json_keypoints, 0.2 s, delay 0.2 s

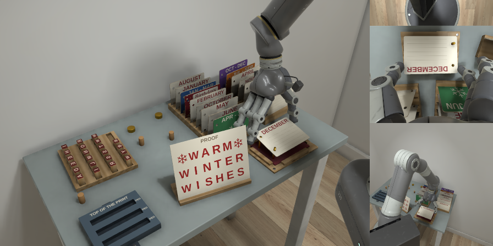R 239 -368 64, -13 21 -97, 83 56 1, 133, tips 0 -79 176, 30 111 167, 0 77 178, -30 111 167. Base. Camera 445 464 692, 5 -80 -60, -100 -4 -2
{"arm": {"points": [254.0, -392.9, 180.5, 175.1, -410.2, 63.3, 302.1, -325.1, 65.0], "thumb": [0.0, -79.4, 176.1], "index": [30.3, 111.3, 166.9], "middle": [0.0, 76.8, 178.2], "ring": [-30.3, 111.3, 166.9]}, "base": [0.0, 0.0, 0.000]}

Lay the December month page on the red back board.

{"arm": {"points": [252.8, -393.7, 178.3, 180.0, -406.9, 61.2, 295.0, -330.0, 62.8], "thumb": [0.0, -76.5, 176.9], "index": [30.3, 111.4, 166.8], "middle": [0.0, 72.0, 179.2], "ring": [-30.3, 111.4, 166.8]}}
